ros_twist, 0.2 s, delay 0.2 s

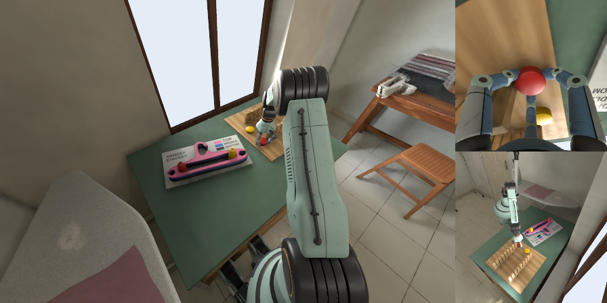R 433 -374 24, 1 0 -100, 76 65 1, 44, tips 0 -30 146, 26 15 147, -26 15 146. Base. Camera 40 163 668, 52 -40 -75, -61 -80 0

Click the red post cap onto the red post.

twist: {linear: {x: -0.004, y: 0.003, z: 0.032}, angular: {x: 0.00, y: 0.00, z: 0.00}}
gripper: {position: 0.028}
thumb: {thumb_x: 0.000, thumb_y: 0.000, thumb_z: 0.000}
index: {index_x: 0.000, index_y: 0.000, index_z: 0.000}
middle: {middle_x: 0.000, middle_y: 0.000, middle_z: 0.000}
cmd_vel: {linear: {x: 0.000, y: 0.000}, angular: {z: 0.00}}
